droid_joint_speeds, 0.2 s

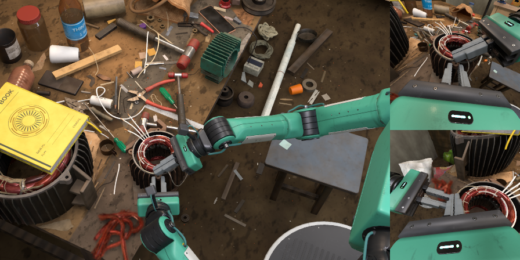R joints 37 7 -43 97 -153 58 7, 670 95 143, 62 61 -50, 70 -71 0, 1. L joints 25 23 -18 98 -106 61 -43, 660 118 120, 43 -81 -40, -88 -47 0, 16. Torso joints 559. Camera 343 660 1339, 20 -51 -83, -91 -41 3

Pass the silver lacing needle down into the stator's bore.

[0.01, 0.00, 0.00, 0.01, 0.00, 0.02, 0.00, 1.00, 0.00, 0.00, 0.00, 0.00, 0.00, 0.00, 0.00, 0.92, 0.000]
